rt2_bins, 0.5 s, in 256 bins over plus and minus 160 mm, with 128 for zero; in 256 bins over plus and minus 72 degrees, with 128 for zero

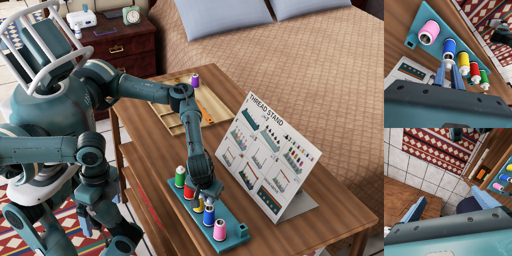R 414 -290 369, 0 0 -100, 0 100 0, 110. L 539 86 131, 3 34 -94, -100 10 1, 15. Base. Camera 953 -899 1220, -35 72 -60, 90 43 0

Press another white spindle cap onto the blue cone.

0 128 128 128 128 128 128 0 130 127 120 128 127 128 255 128 128 128
